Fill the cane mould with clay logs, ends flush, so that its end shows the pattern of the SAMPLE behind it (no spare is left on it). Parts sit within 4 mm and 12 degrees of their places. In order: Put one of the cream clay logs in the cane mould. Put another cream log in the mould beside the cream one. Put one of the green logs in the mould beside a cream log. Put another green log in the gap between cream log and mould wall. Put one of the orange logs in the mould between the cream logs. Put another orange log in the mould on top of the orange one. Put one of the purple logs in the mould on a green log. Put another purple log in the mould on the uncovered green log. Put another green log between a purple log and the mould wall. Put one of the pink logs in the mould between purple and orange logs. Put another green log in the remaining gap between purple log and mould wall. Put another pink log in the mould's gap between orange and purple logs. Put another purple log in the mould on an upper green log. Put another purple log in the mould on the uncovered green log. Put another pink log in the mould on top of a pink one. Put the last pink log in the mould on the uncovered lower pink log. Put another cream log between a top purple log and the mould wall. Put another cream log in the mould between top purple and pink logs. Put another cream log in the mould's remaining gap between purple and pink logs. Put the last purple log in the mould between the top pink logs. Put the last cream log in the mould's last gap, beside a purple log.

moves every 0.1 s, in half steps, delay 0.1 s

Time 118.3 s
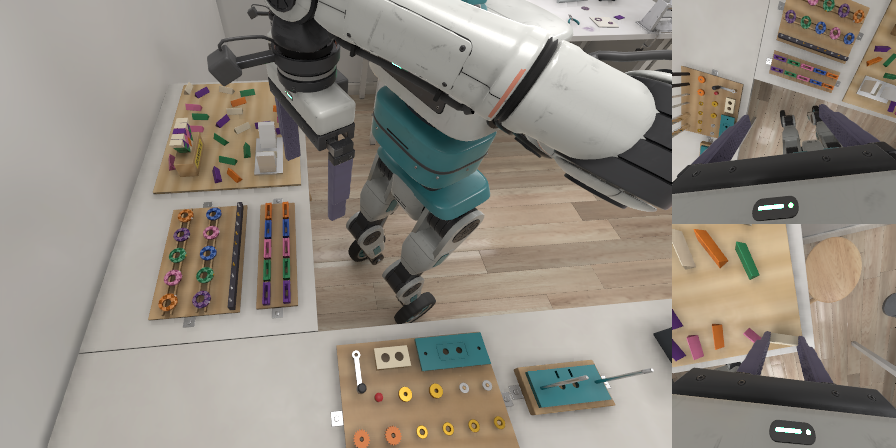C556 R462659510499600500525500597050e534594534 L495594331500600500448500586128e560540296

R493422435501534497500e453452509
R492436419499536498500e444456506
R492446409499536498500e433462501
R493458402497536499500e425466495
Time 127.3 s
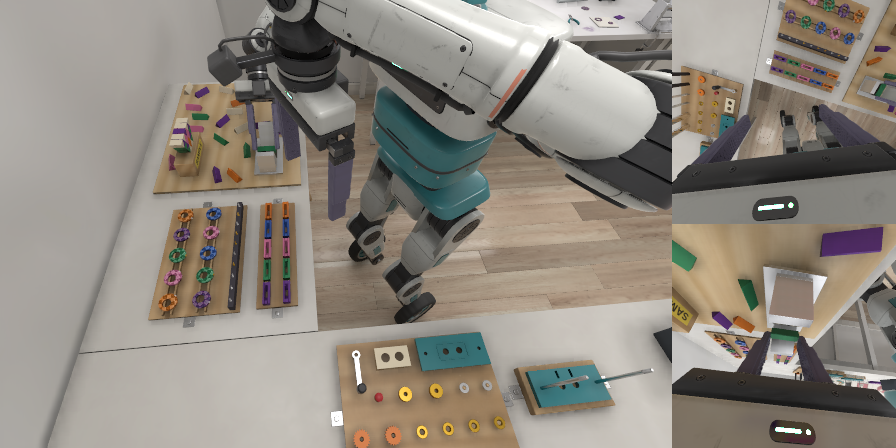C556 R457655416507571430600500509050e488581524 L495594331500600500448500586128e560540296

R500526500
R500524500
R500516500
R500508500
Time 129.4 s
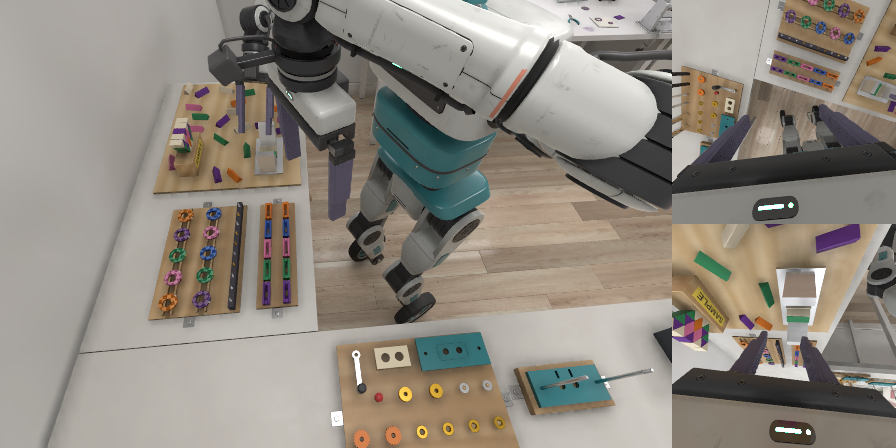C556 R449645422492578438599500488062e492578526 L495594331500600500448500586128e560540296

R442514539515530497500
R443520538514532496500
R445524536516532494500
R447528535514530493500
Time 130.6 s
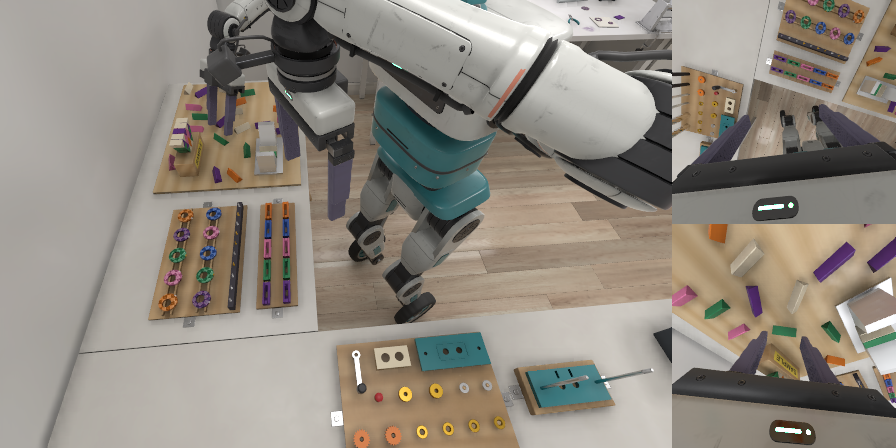C556 R419659441476593470578500438062e481583519 L495594331500600500448500586128e560540296

R500522500
R500542500498498501500
R500540500
R500524500
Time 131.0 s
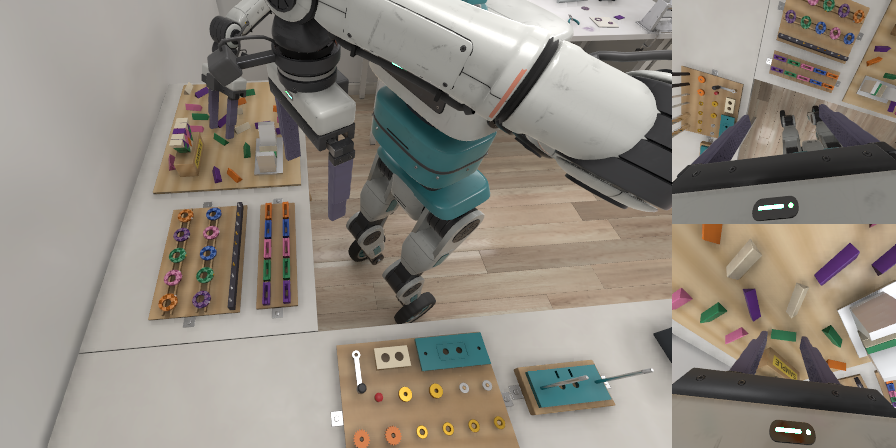C556 R419663441476592470579500438062e480584519 L495594331500600500448500586128e560540296

R500510500
hold
hold
R500500500500500500484
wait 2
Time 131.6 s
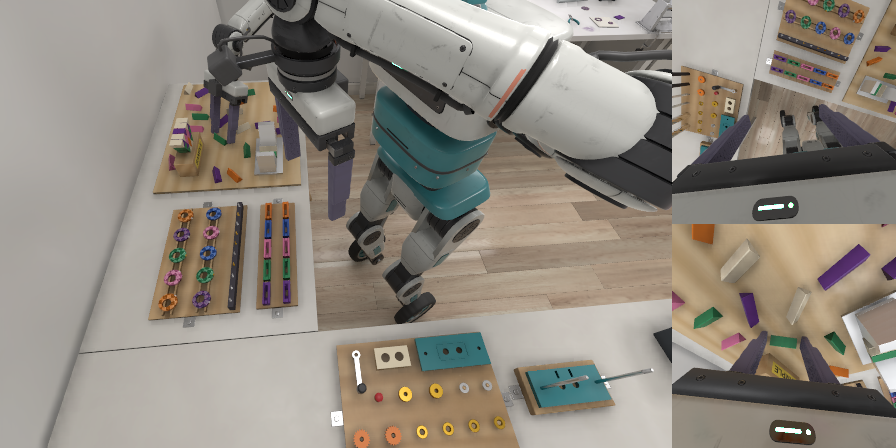C556 R419667441476592469579500438062e480585518 L495594331500600500448500586128e560540296

hold
hold
hold
R500496500
R500472500503498498500
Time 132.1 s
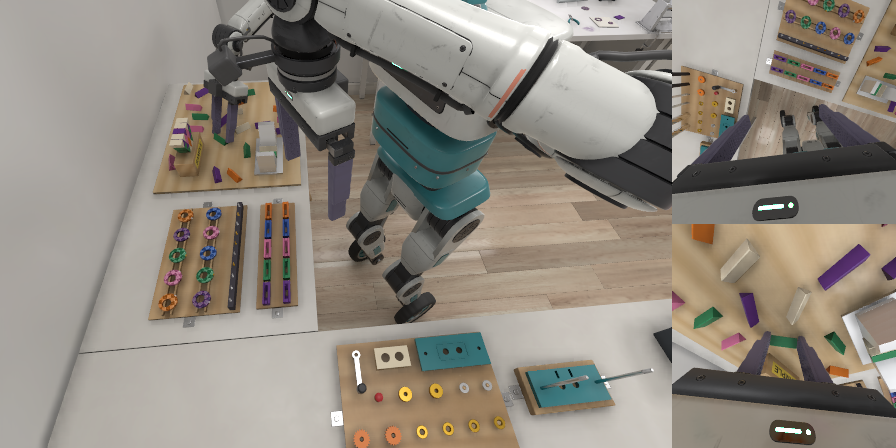C556 R419667441476592469579500438050e480585518 L495594331500600500448500586128e560540296

R503446501507496496500
R508438497513488491500
R514444496521480484500
R520452494527478482500
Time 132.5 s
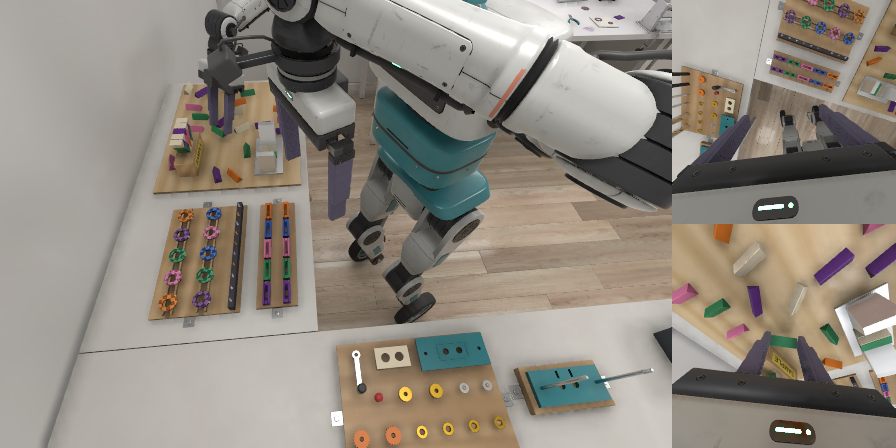C556 R419659441479594472580500440050e479584517 L495594331500600500448500586128e560540296

R528456491528478484500
R534462490529478486500
R540468488529478486500
R543476486528478488500
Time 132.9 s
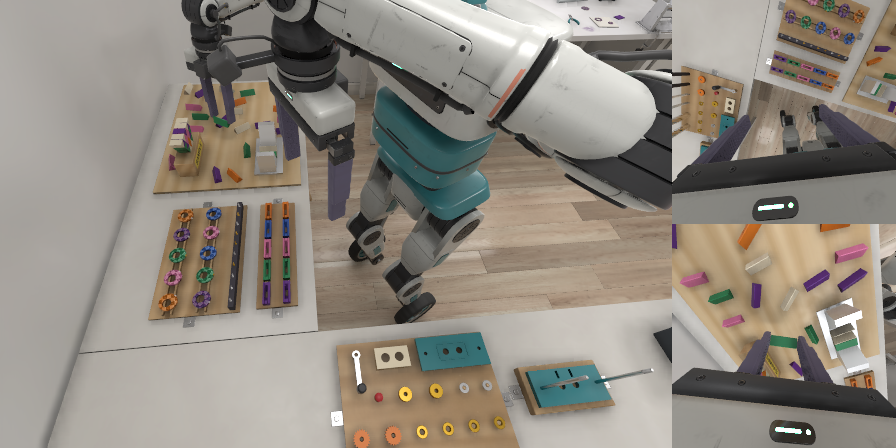C556 R426647439495600491590500457050e469586508 L495594331500600500448500586128e560540296

R546482486528478488500
R549488484529478490500
R551494483531478492500e465490439
R552502485531478492500e469482442
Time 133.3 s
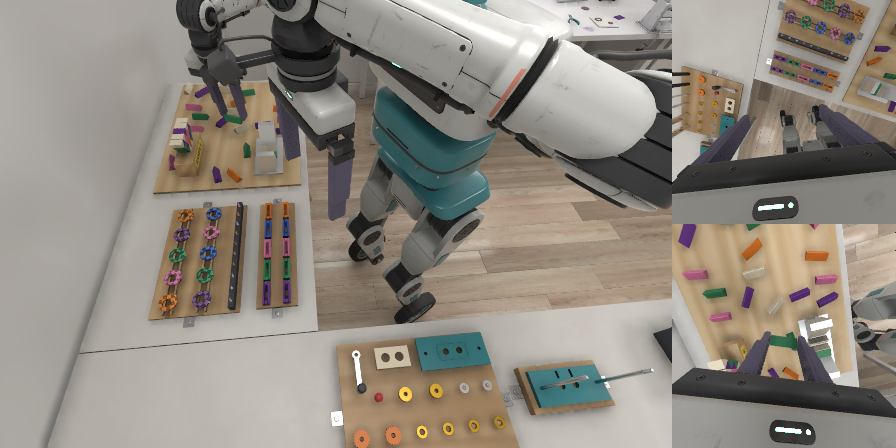C556 R436643436503599513596501473050e461587496 L495594331500600500448500586128e560540296

R549506484531478492500e470474436
R548514485530478495500e473476434
R546520486531478496500e474476428
R543528486529478497500e480480422 Le502500499
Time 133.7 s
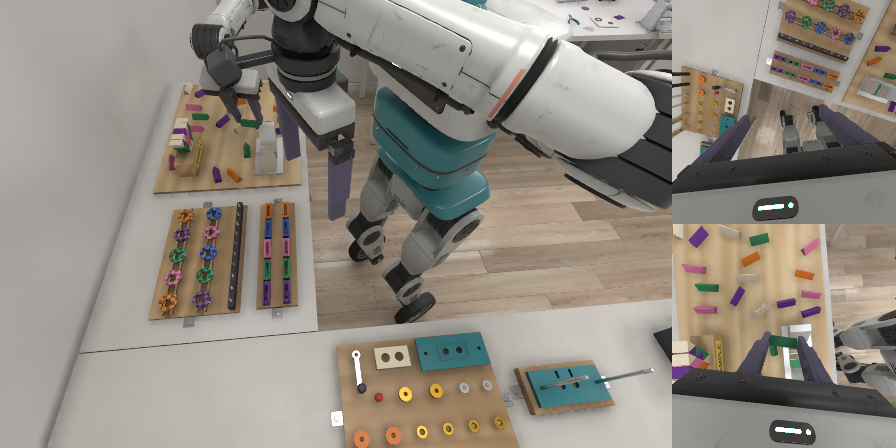C556 R447644432503593537600501490050e454582482 L495594331500600500448500586128e560540296

R537534487529478500500e483484420 Le498500501
R525542491524482501500e489492426
R516544494519486499500e494498437
R508528497512492499500e497500463
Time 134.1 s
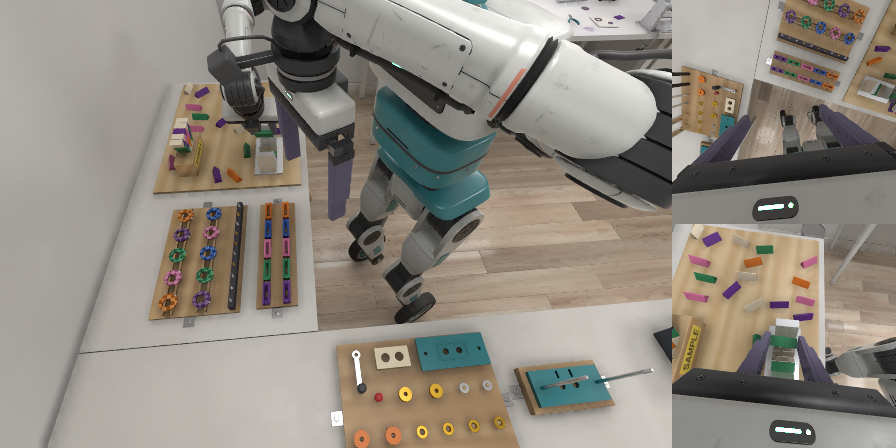C556 R455652430496582557600501506050e451579464 L495594331500600500448500586128e560540296

R502510499
hold
hold
R500512500e499494496 Le501500502
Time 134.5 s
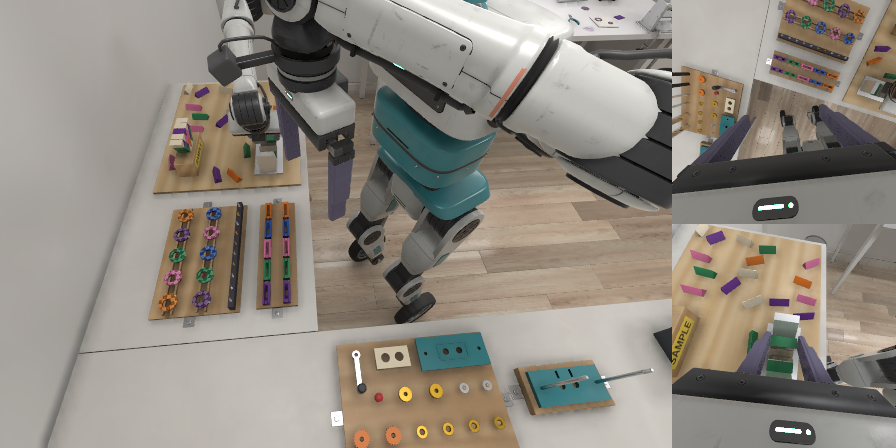C556 R456655430494579561600500510050e450579459 L495594331500600500448500586128e560539296

R500524500e500488486
R499522498e500488486
R499516498e500492493 Le500506500
Re501496497
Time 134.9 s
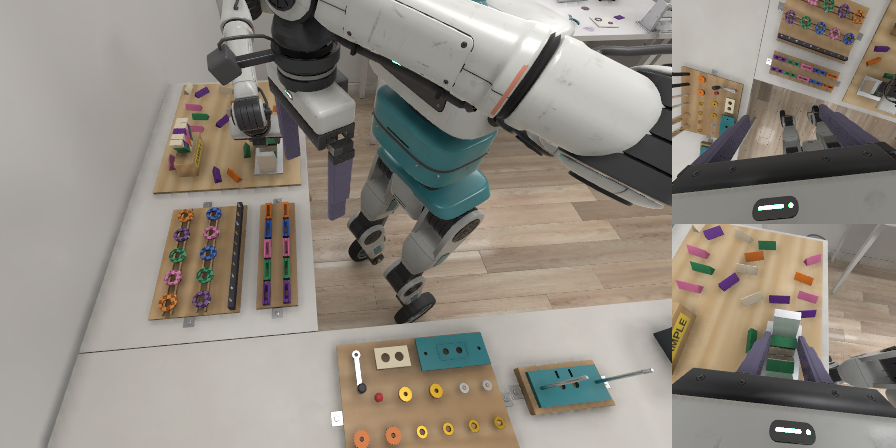C556 R455659429494579561600500510050e450577457 L495594331500600500448500586128e560539296

hold
hold
hold
R500502500500500500512
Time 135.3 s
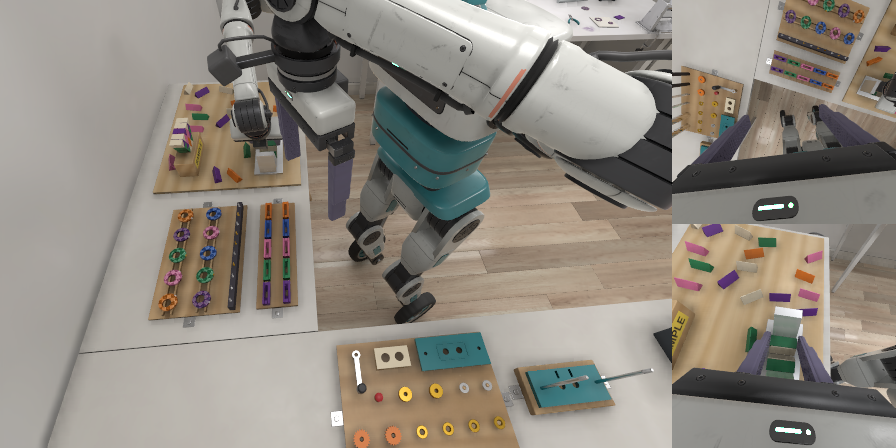C556 R455660429494579561600500510050e450577457 L495594331500600500448500586128e560540296

hold
hold
hold
R500494500
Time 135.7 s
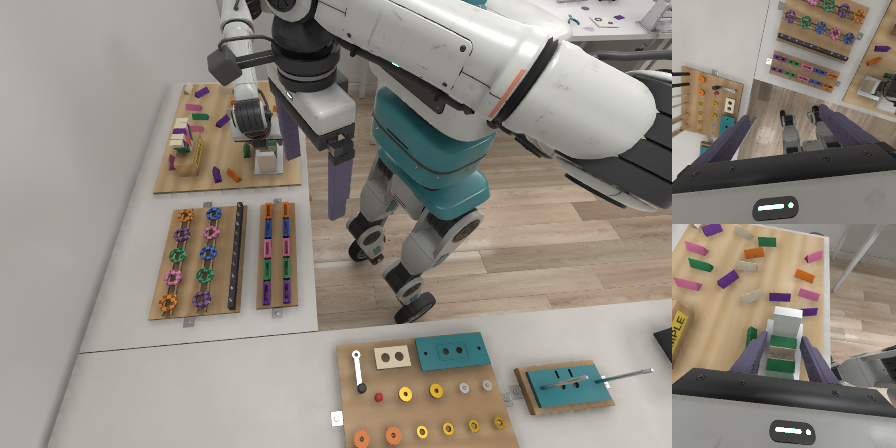C556 R455660429494579561600500510062e450577457 L495594331500600500448500586128e560540296

R500470500e502468503
R499446503e504448507
R495432511500498500500e508442519
R486432526499496498500e512440536
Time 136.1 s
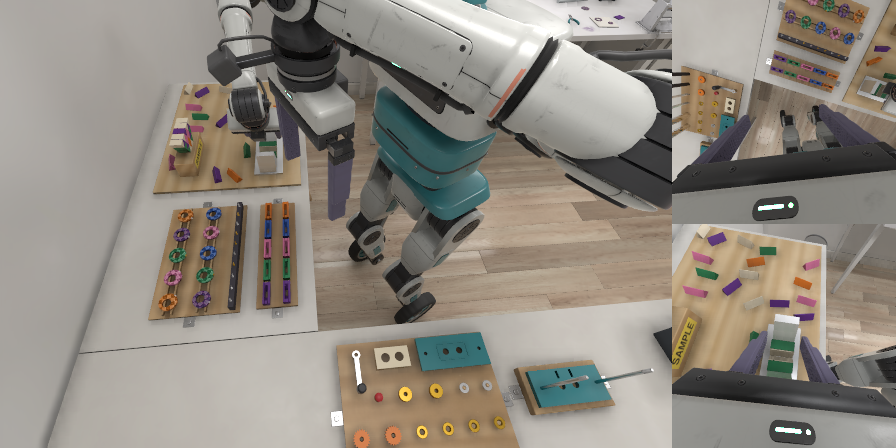C556 R455654430494579560599500510062e451571457 L495594331500600500448500586128e560540296

R470462553494492499500e514462568
R457496576490484499500e517488602
R453516584489480498500e523508614
R453518584488480496500e532526618
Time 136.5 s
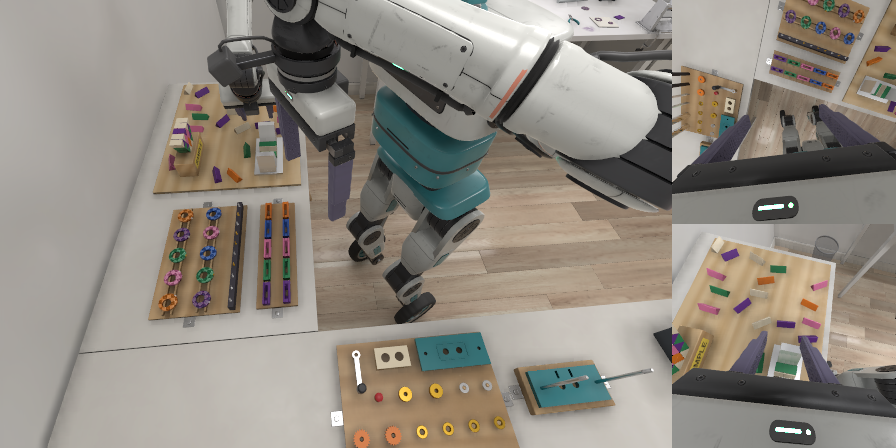C556 R448646443489583555598500519062e454563473 L495594331500600500448500586128e560540296

R451518585489480498500
R450520584489480498500
R452522583491480497500
R453524581489480495500
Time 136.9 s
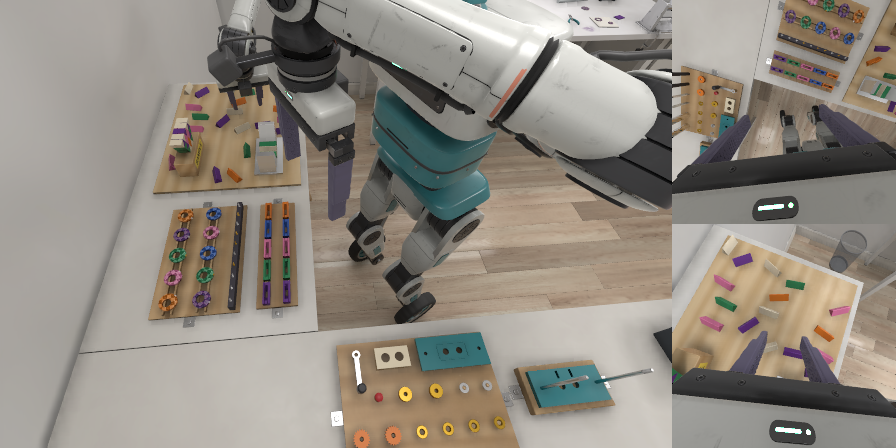C556 R437650461484588545594500534062e463569498 L495594331500600500448500586128e560540296

R454526583489480495500
R455526580491480497500
R460526567493486497500
R472524548496490498500
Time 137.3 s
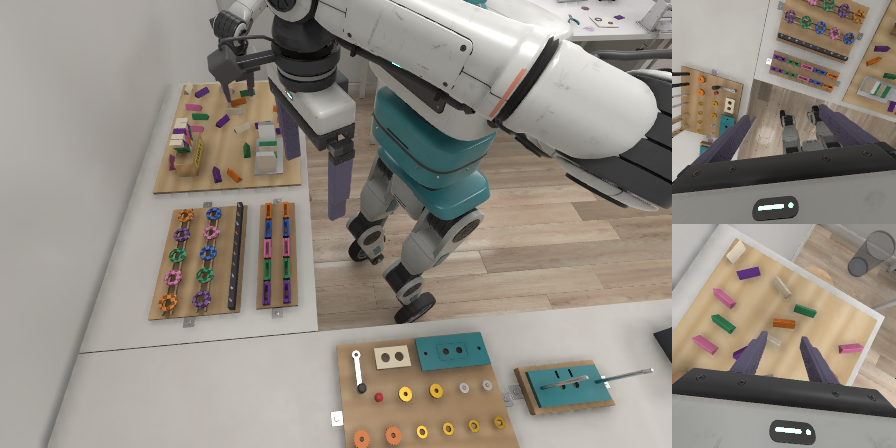C556 R427656479482592535588500547062e477578516 L495594331500600500448500586128e560540296

R485514524
R496504508
hold
hold
R502522499
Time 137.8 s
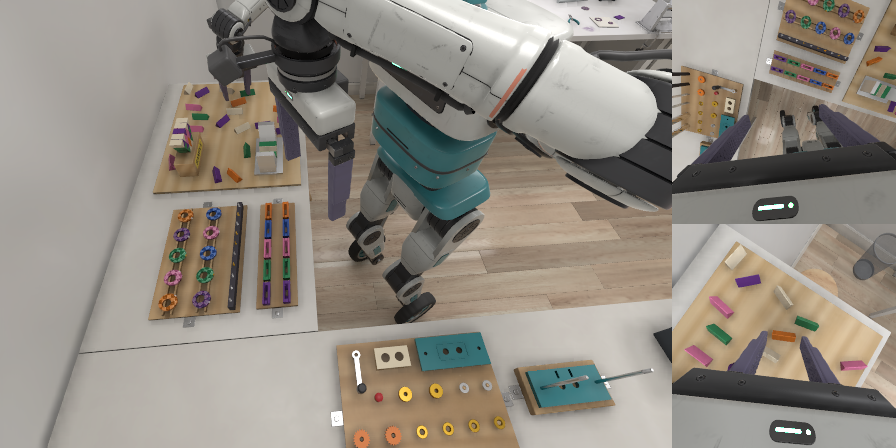C556 R424659484481592533587500550062e481580520 L495594331500600500448500586128e560540296

R500542500
R500540500
R500526500498500501500
hold
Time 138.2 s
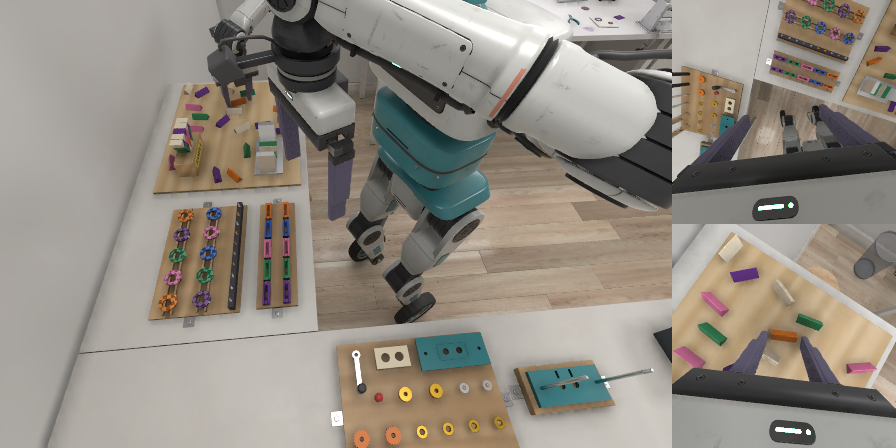C556 R424665484481592534587500550062e480580518 L495594331500600500448500586128e560540296

hold
R500500500
hold
R502500499500500500484
hold
R500500500
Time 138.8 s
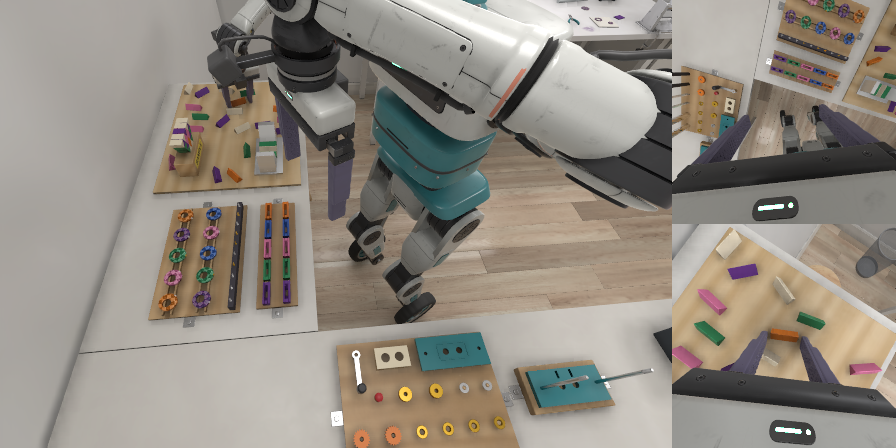C556 R424667484481592533587500550062e480580519 L495594331500600500448500586128e560540296

hold
hold
hold
R500496500
R500474500
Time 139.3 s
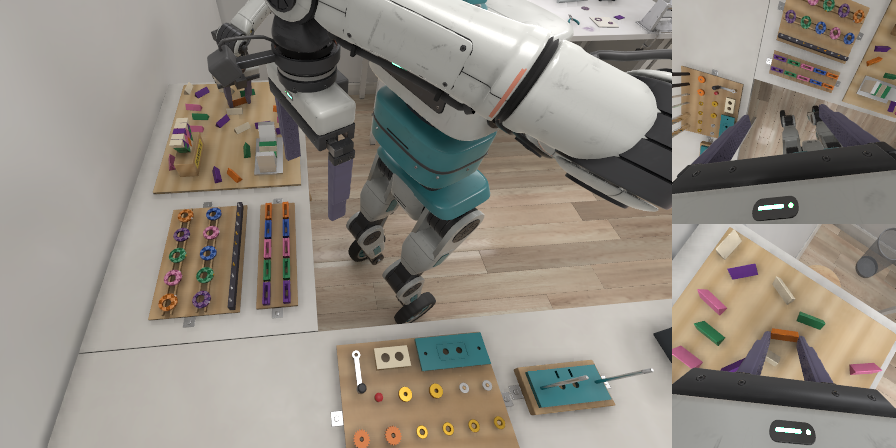C556 R424667484481592533587500550050e480580518 L495594331500600500448500586128e560540296

R501448497499502498500
R507426488488506493500
R512416478478510488500
R520422461474512486500
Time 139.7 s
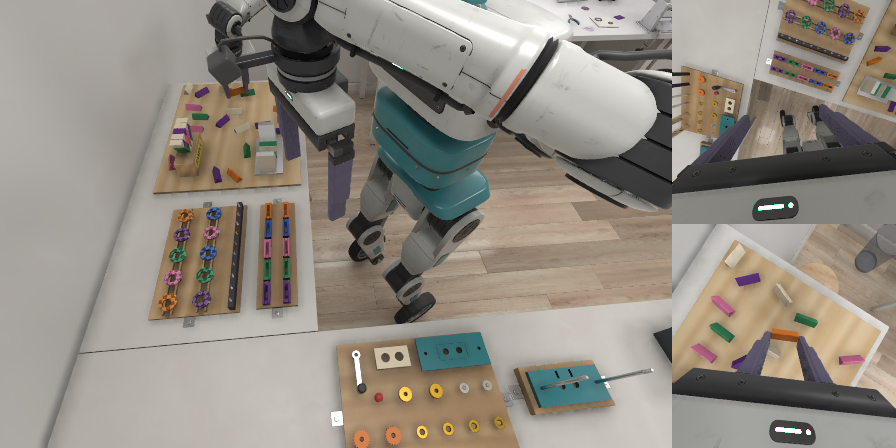C556 R425657483483594530588501548050e483581520 L495594331500600500448500586128e560540296

R528432445473512484500
R532446433471512485500
R538458427470514487500
R540470423468514488500
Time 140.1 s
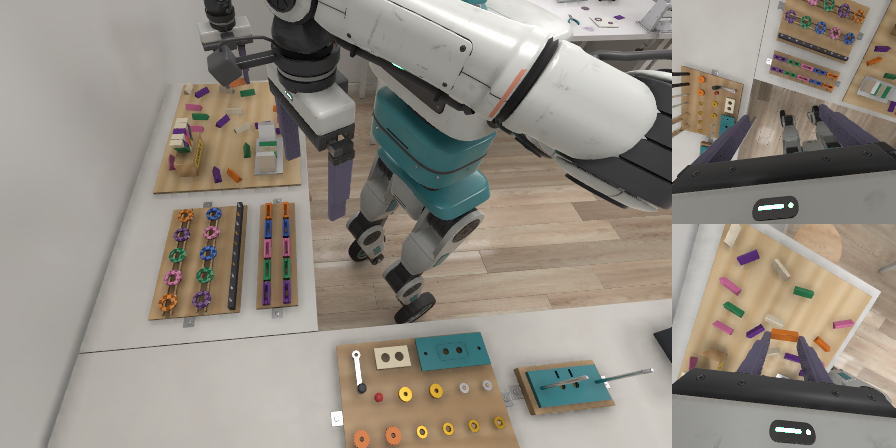C556 R431640469497600507592500539050e483580521 L495594331500600500448500586128e560540296

R541480420468514488500
R541490417469514489500
R543498416467512490500
R543508416467512490500
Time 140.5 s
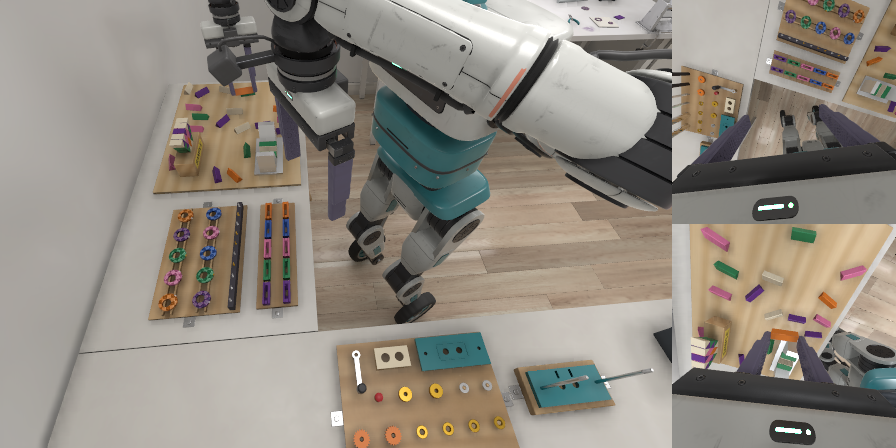C556 R440636454504599487596500530050e483580521 L495594331500600500448500586128e560540296

R541514417466514492500
R541524420467514493500
R538534424467512493500
R536548431465512494500
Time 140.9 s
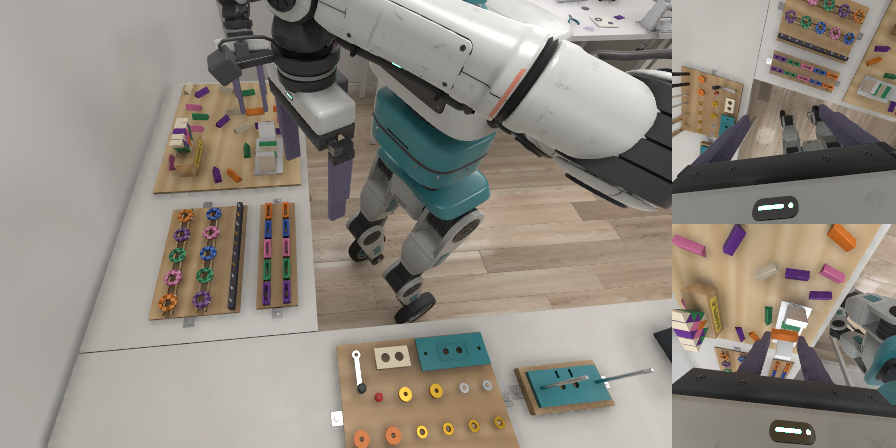C556 R450640434508591460598500519050e486582523 L495594331500600500448500586128e560540296

R531560441466514496500
R520562461474510498500
R510556479486506500500
R503536493
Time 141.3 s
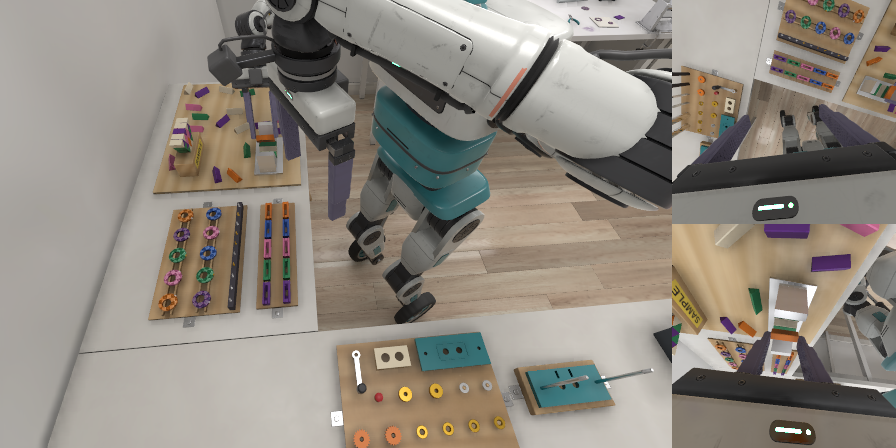C556 R456651423507581442599500511050e490584525 L495594331500600500448500586128e560540296

R500512500498500501500
hold
hold
R500514500
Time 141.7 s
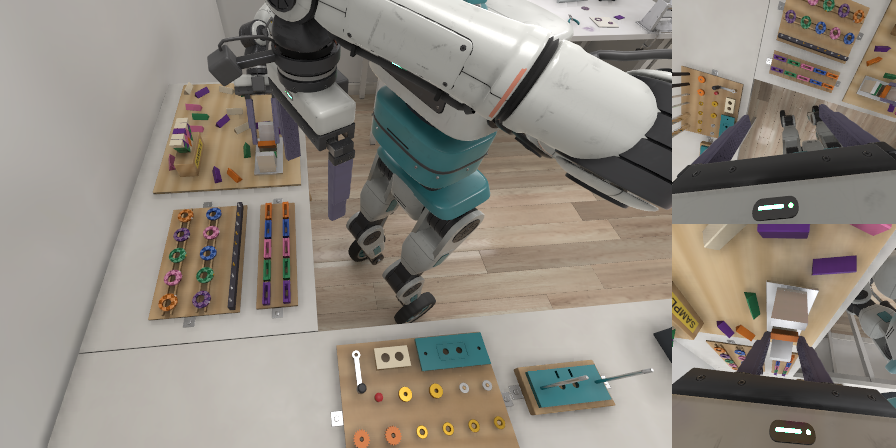C556 R456655422506579439599500510050e490584525 L495594331500600500448500586128e560540296

R500526500
R500524500
R500516500
R500508500
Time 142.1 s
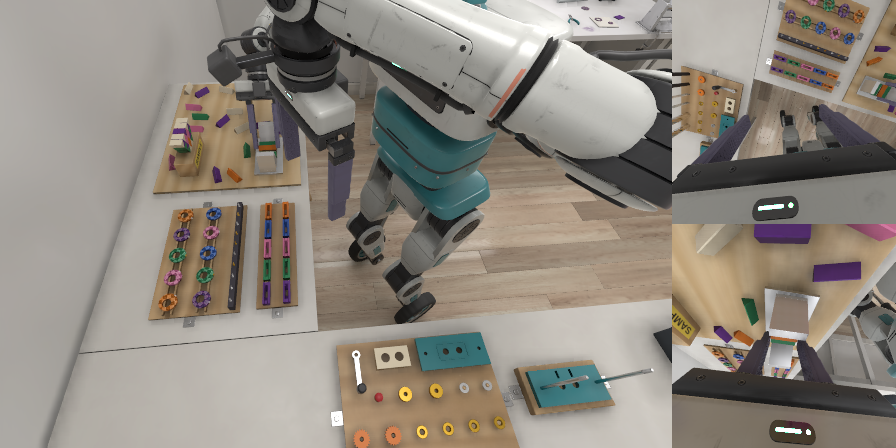C556 R456660422506579440599500510050e489583524 L495594331500600500448500586128e560540296

hold
hold
R500502500500500500512
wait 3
R500500500
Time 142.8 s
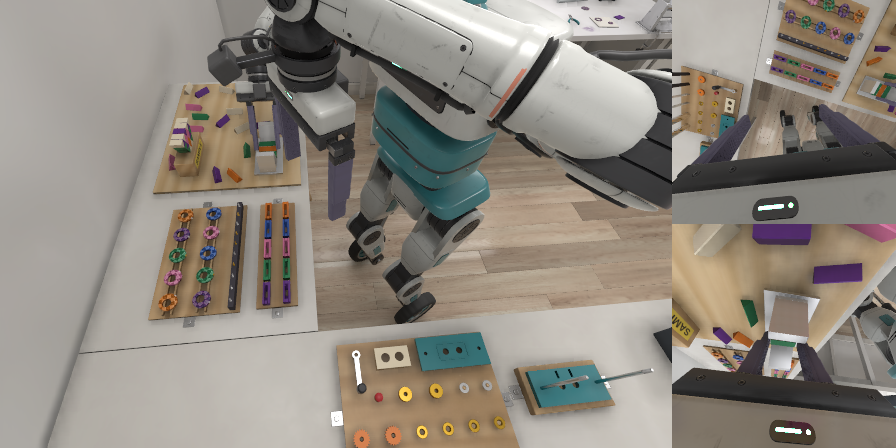C556 R456660422506579439599500510050e488583524 L495594331500600500448500586128e560540296

hold
R500486500
R500462500
R502440513507504500500
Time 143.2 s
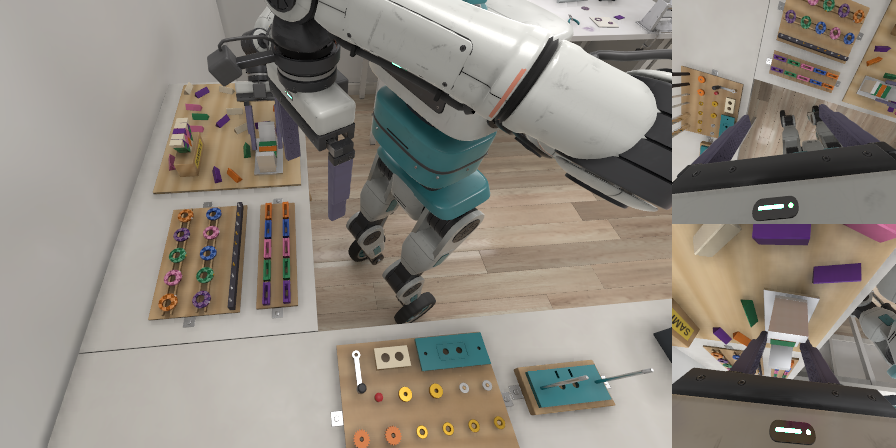C556 R456659422506579439599500510062e489583524 L495594331500600500448500586128e560540296

R503428537520508501500
R504440564527512501500
R507464587532514501500
R507486601533512500500e539516515
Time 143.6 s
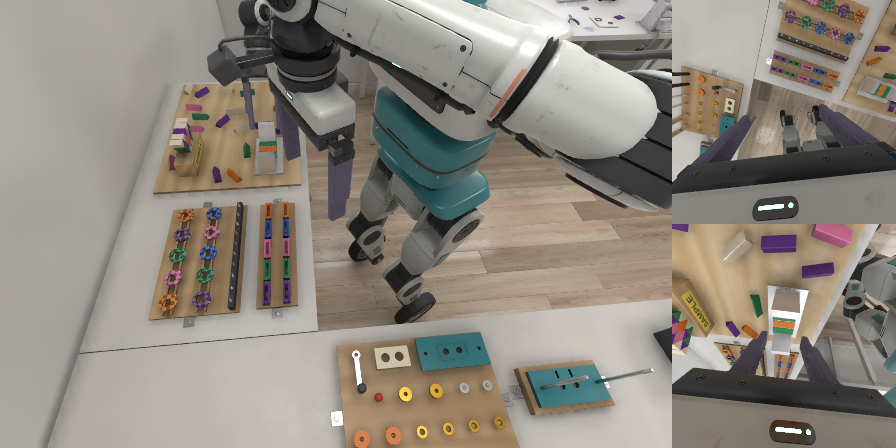C556 R457646430502586449600500505062e495584528 L495594331500600500448500586128e560540296

R507504605532512498500
R507518605532514498500
R509528604534514497500
R508538603533512495500e529502507
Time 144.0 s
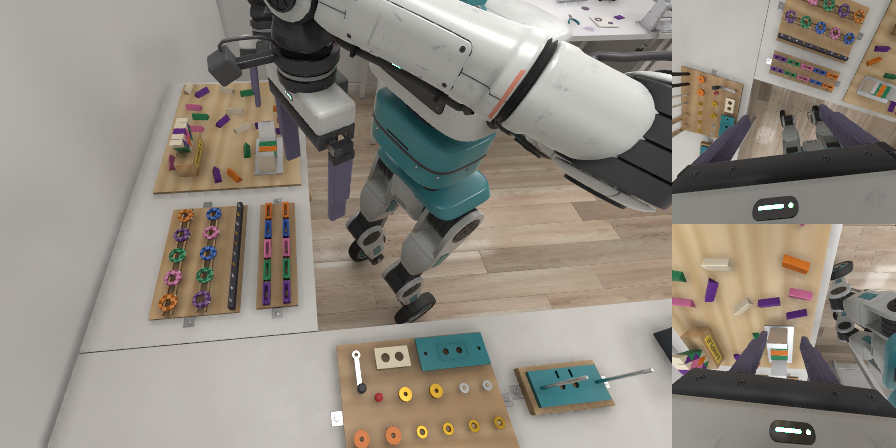C556 R458645452498596471600501494062e505587531 L495594331500600500448500586128e560540296

R507546598533512495500e523500506
R505550580528512496500e512492504
R504550557522508497500e504494502
R502536532513504498500
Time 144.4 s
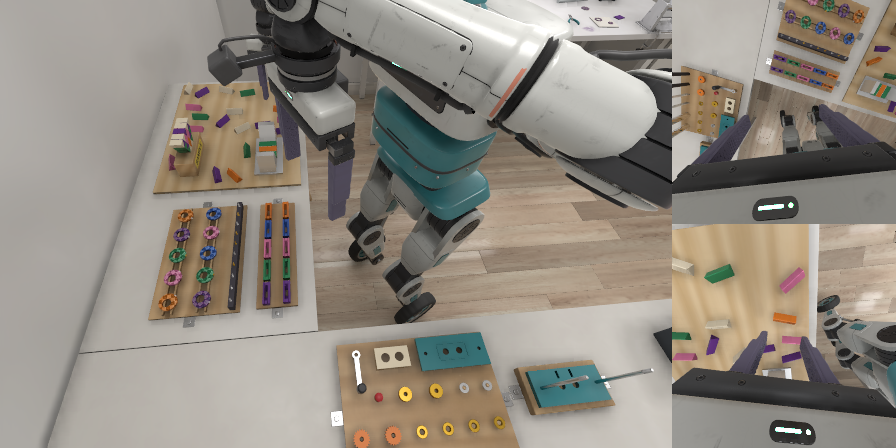C556 R459655473499600494599500485062e510587533 L495594331500600500448500586128e560540296

R501516512
R501504502
hold
hold
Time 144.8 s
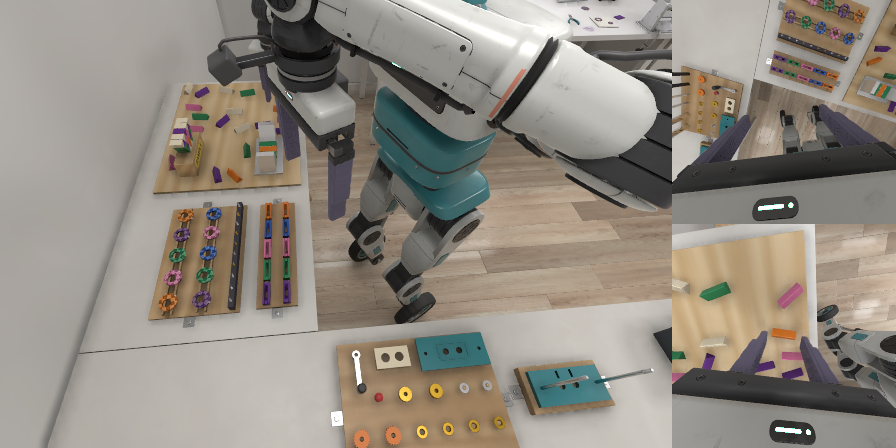C556 R460660477500600500599500483062e510586533 L495594331500600500448500586128e560540296

R499522498
R499542498
R500538500
R500524500
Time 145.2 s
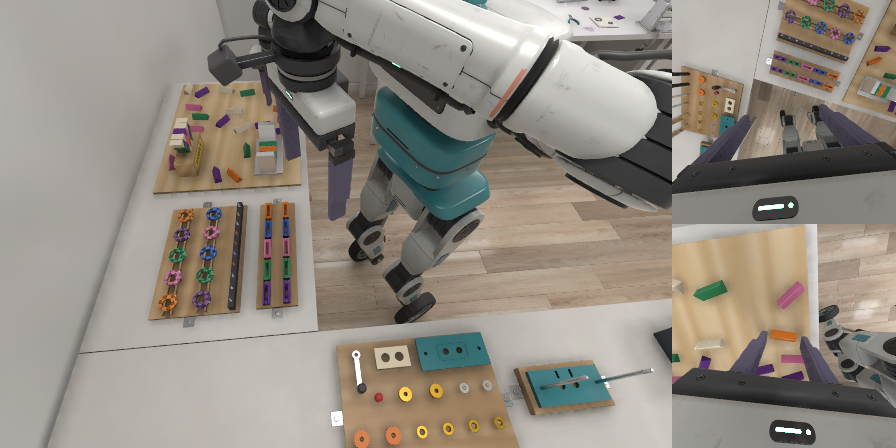C556 R460663477500600500599500483062e509586533 L495594331500600500448500586128e560540296

R500512500
hold
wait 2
R502498499500500500484
hold
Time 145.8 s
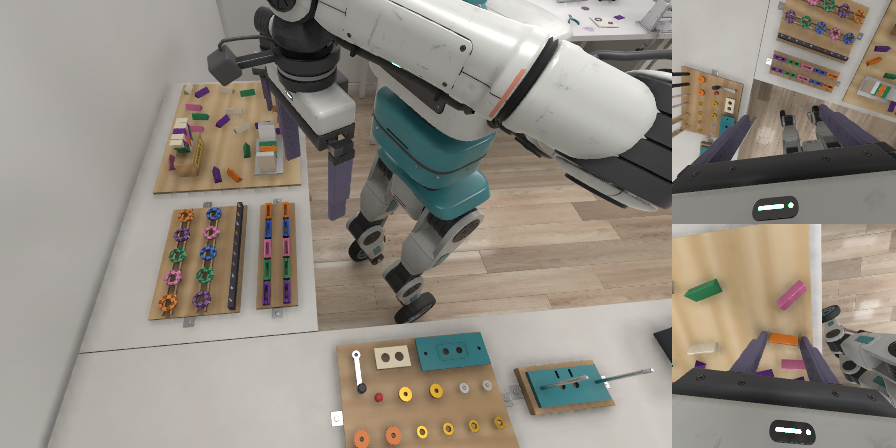C556 R460668477500600500599500483062e508585532 L495594331500600500448500586128e560540296

R500500500
hold
hold
hold
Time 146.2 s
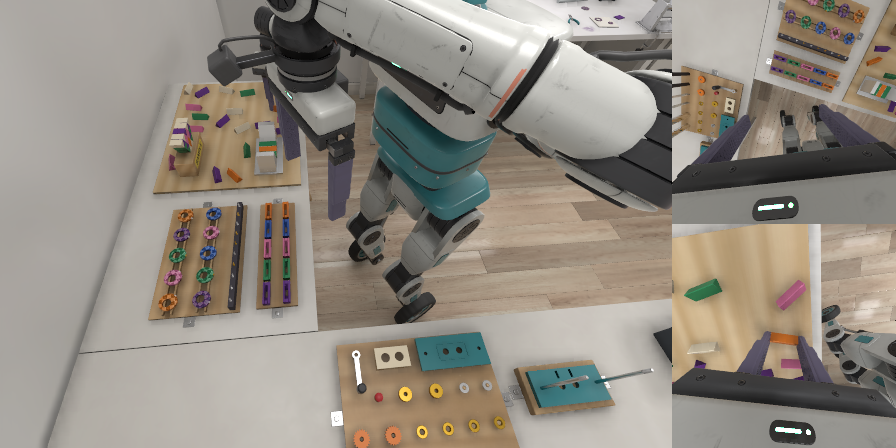C556 R460667477500600500599500483050e508585532 L495594331500600500448500586128e560540296

R500486500
R500462500
R499436498e507512500
R499418496
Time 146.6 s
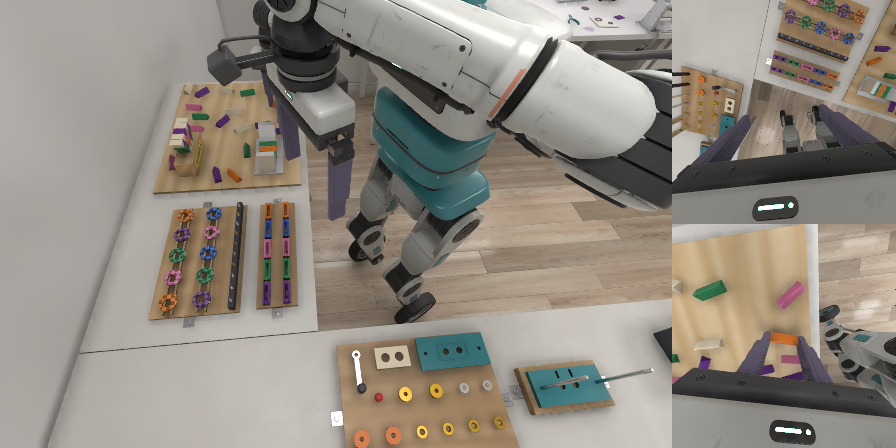C556 R460664477500600500599500483050e509585533 L495594331500600500448500586128e560540296

R498420475500496500500
R496440443502492499500
R494460418502488499500
R493476406499486498500
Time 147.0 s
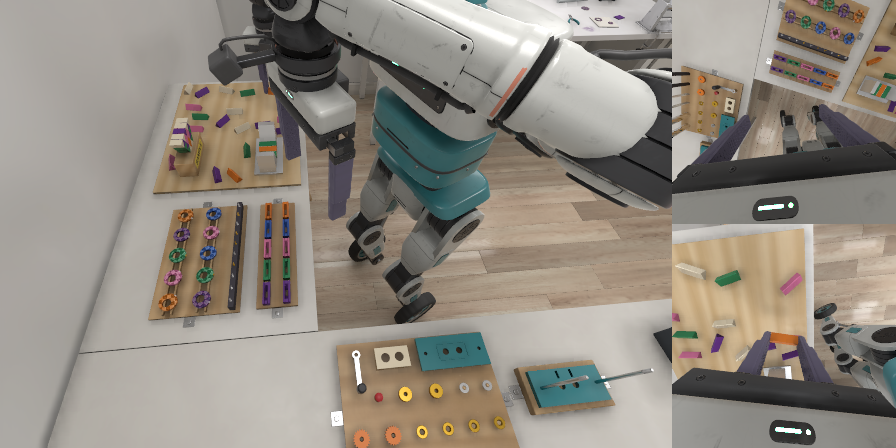C556 R459646468500600500599501487050e504585531 L495594331500600500448500586128e560540296

R495486405499488498500
R492492405500488500500
R491500403498486501500
R492506405497486499500
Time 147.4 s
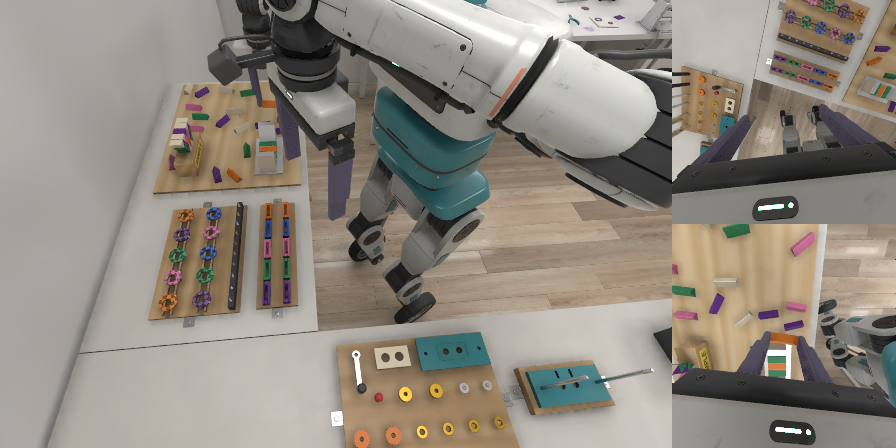C556 R458644447500600501600500497050e482580520 L495594331500600500448500586128e560540296

R494518408497488499500e430478427
R495532412498488501500
R494540430498488501500
R496546457498492501500
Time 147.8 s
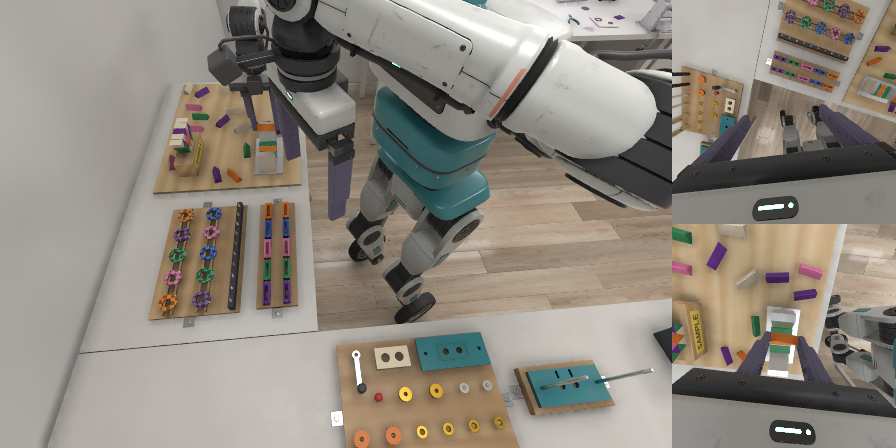C556 R457649427500600501600500507050e465576503 L495594331500600500448500586128e560540296

R497538481498496501500
R500518493
hold
R501500502
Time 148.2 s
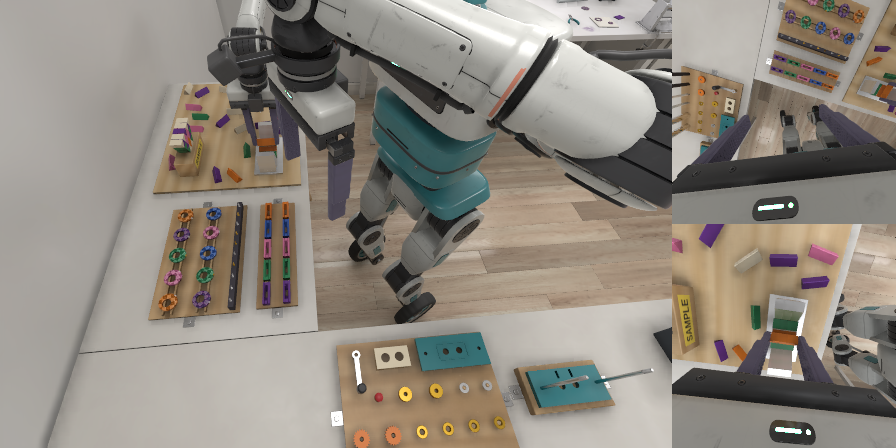C556 R456655423500600500600500510050e461577497 L495594331500600500448500586128e560540296

hold
hold
R500512500
R499522498
